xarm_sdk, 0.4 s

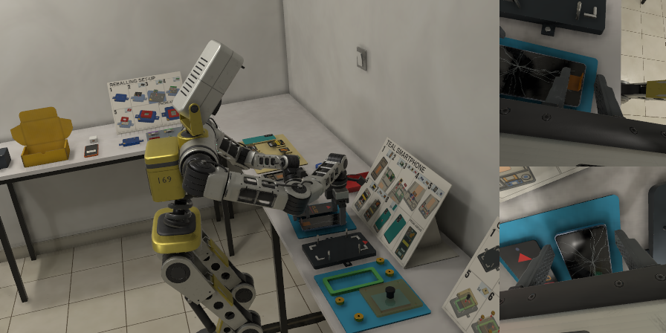R 516 -19 817, 0 0 -100, 4 -100 0, 88. L 379 -21 834, 4 -71 -71, -100 -5 0, 36. Base. Camera 119 -1704 1835, 5 91 -42, 99 -10 -10
right.set_servo_cartesian([515.9, -18.6, 817.0, 179.9, 0.0, 2.5])
right.set_gripper_position(680)
left.set_servo_cartesian([378.6, -21.3, 834.4, 179.9, -44.9, -86.9])
left.set_gripper_position(276)
base.move(0.0, 0.0, 0.0)

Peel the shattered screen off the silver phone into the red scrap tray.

right.set_servo_cartesian([516.0, -18.1, 801.5, 180.0, -0.1, 2.5])
left.set_servo_cartesian([378.6, -22.0, 820.2, 180.0, -45.0, -86.9])
